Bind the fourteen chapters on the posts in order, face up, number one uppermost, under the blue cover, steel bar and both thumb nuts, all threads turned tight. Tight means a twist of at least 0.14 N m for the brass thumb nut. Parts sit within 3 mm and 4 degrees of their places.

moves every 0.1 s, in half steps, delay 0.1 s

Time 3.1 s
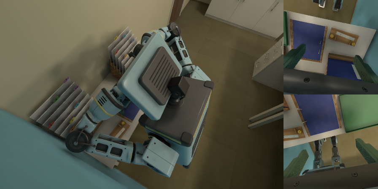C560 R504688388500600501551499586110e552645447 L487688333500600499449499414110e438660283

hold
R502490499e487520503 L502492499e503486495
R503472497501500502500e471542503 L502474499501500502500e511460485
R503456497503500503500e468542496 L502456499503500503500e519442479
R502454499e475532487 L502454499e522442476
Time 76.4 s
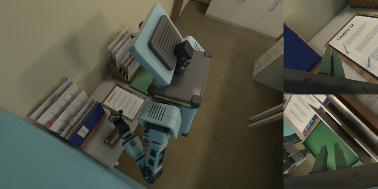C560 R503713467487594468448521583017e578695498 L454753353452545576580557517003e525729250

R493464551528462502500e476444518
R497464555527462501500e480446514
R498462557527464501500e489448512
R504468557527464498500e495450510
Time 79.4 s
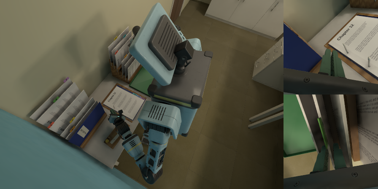C560 R498728481499600501412499548004e573683501 L454753353452545576580557517003e525729250

hold
hold
hold
R500484500
R500468500
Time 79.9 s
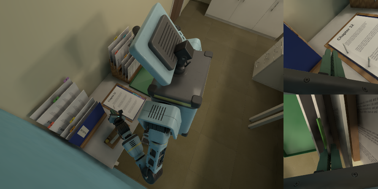C560 R498727481499600501412499548004e572683501 L454753353452545576580557517003e525729250

R499456498
R500450497
R502440499
R502432499
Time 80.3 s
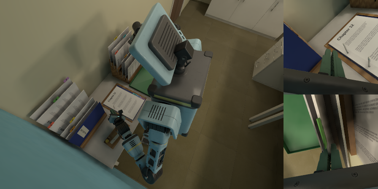C560 R499718480499600501412499548004e571681501 L454753353452545576580557517003e525729250

R495434488495502504500e487472503
R488440474490502506500e490466503
R476442447481504511500e483476502
R461440420472506519500
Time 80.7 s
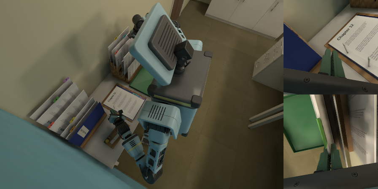C560 R496702474493600493413498550004e567674502 L454752353452545576580557517003e525729250

R448442402464508520500
R440436399462512520500
R433438400462516517500
R431444404461520513500
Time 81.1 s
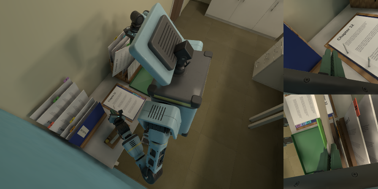C560 R483689453478592468419500558004e556675499 L454753353452545576580557517003e525729250

R435458408460522508500
R440476415460524503500
R454500421459524495500
R470520425458524491500
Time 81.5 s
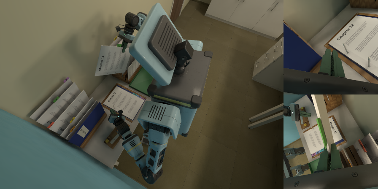C560 R470684434468579447430518569004e545679495 L454753353452545576580557517003e525729250

R490538430457524487500
R504550434459522485500
R513558436459518483500
R520562438459516480500
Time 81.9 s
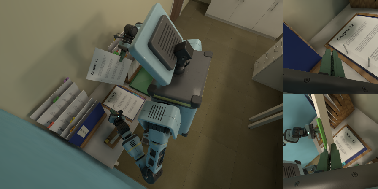C560 R469694418466563430446548569004e548692493 L454753353452545576580557517003e525729249

R526566444461516479500
R531570447459518477500
R534574450459516477500
R536576453461516479500
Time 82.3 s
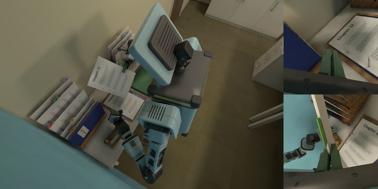C560 R475709406465544417465575555004e558706490 L454753353452545576580557516003e525729249

R539578456462516477500
R541582462461516476500
R542586466461516476500
R543592471462516477500
